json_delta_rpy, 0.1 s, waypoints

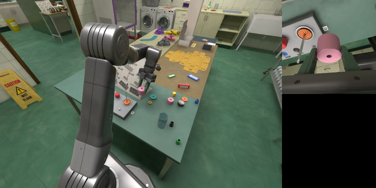R 206 -496 202, 6 40 -91, -99 15 0, 46. Base. Head -52 45. Camera -120 -67 696, 43 -56 -71, -79 -62 0

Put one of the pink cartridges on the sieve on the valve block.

{"arm": {"position": {"x": 79.3, "y": 39.4, "z": 25.6}, "rotation": {"roll": 0.1, "pitch": -0.1, "yaw": -2.9}, "grip": 0.36}, "base": {"forward": 0.0, "left": -0.1, "turn_left": 0.0}}
